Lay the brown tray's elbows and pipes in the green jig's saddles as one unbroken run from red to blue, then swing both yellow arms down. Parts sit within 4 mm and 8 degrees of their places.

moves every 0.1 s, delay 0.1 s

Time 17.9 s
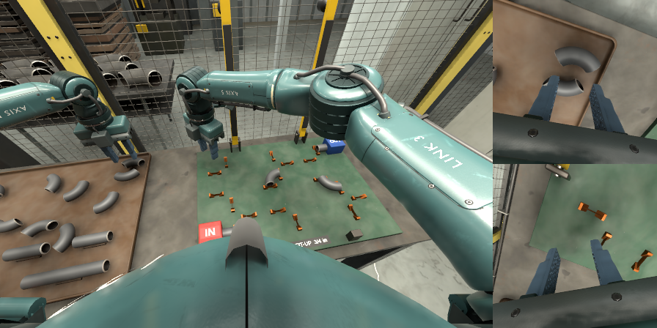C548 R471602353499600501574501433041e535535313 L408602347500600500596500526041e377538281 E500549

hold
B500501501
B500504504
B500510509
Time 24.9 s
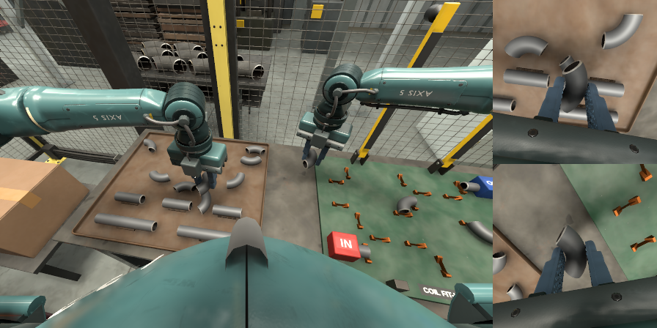C548 R548596341499600501587502451028e607526298 L477597319499600500596501474028e402537306 E500549

R553506493500496500500e531505467 L547506482500510500500
R552508492500496500500e527505467 L546507482500510500500
R541506494500497500500e519505475 L537506485500508499500
R528503496500498500500 L525504490500506499500
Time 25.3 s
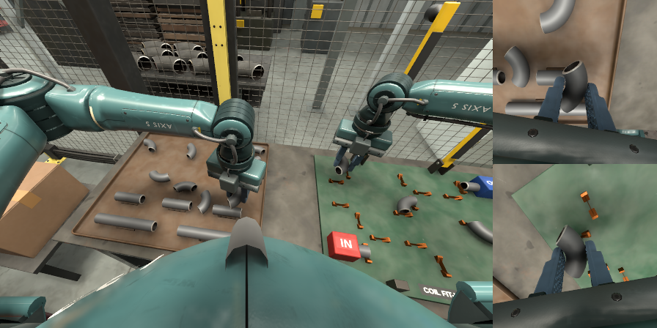C548 R570599338498600500590502456028e620528284 L496599312498600500592501460028e421537314 E500549

R514501498 L512502495
L504501498
R500500500
hold
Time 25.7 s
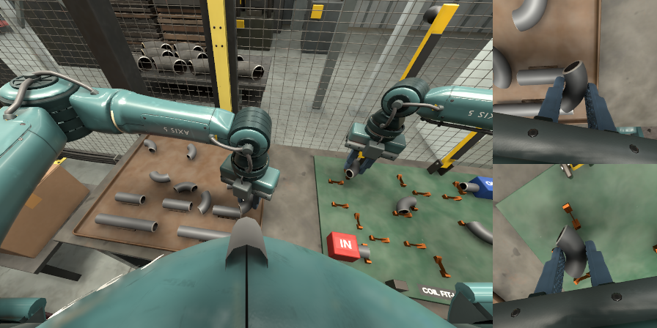C548 R576600337498600501590502457028e624530279 L501601310499600500590501457028e428539316 E500549

B500499499
B500496492
B499491480
B498484465
B497477452
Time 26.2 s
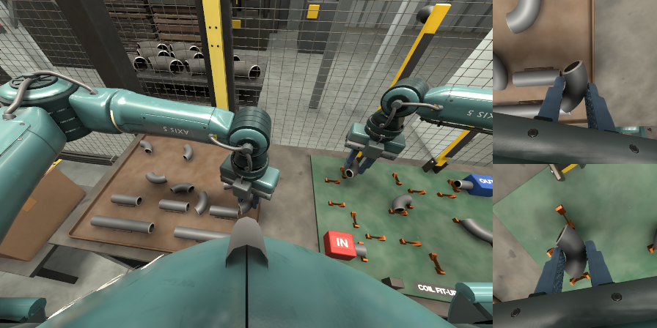C548 R576600337499600500590501457028e624530279 L501601310500600500590500457028e428539315 E500549

B496471440
B495468432
B494466427
B494465425
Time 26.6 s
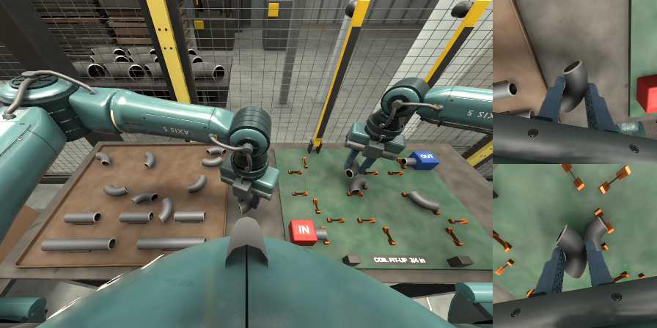C548 R576600337498600500590502457028e624530279 L501601310499600500590501457028e428539315 E500549

B494466427
B495468432
B496471439
B497476449
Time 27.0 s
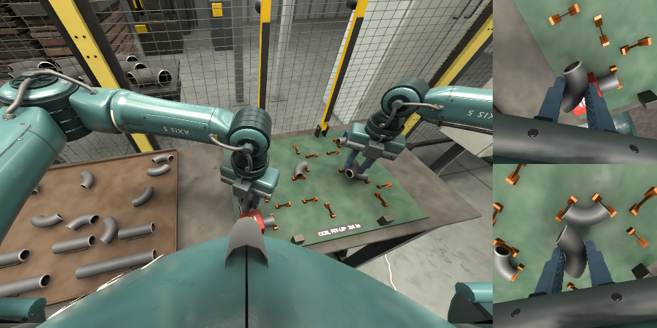C548 R576600337498600501590502457028e624530279 L501601310499600500590501457028e428539316 E500549

B497482462
B498489476
hold
hold
